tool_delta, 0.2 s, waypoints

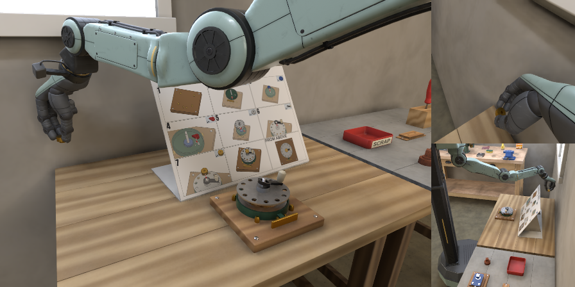R -377 242 666, -2 100 2, -84 -3 55, 18, tips 19 37 149, 31 73 150, 8 76 150, -13 50 69. Base. Camera 365, 0 37 93, 100 -1 0

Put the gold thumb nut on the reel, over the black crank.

R500500465499500500486t501507498i499498500m500497499r500500501 B500500500
